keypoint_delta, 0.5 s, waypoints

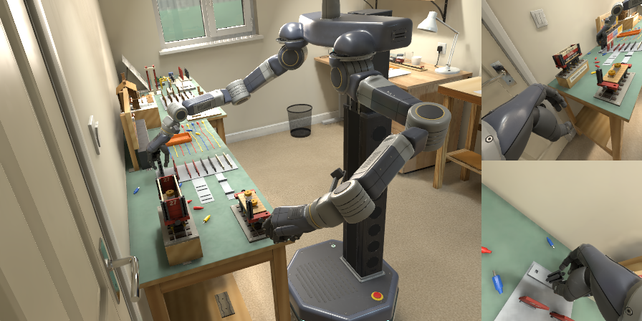R -410 649 1381, 0 100 0, -96 0 -29, 15, tips 15 26 124, 15 68 125, 6 44 74, -10 40 66, -22 39 59. L 42 578 752, -16 92 37, 94 25 -22, 29, tips 16 -24 124, 23 -69 125, 6 -69 125, -10 -40 66, -22 -39 59. Base. Camera 719, -5 43 90, 99 11 0

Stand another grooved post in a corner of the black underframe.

R500499500494501499505501502t500504500i500496500m500500500r500500500l500500500 L500500499500500501501500502t500500500i500501500m500500500r500500500l500500500 B500500500
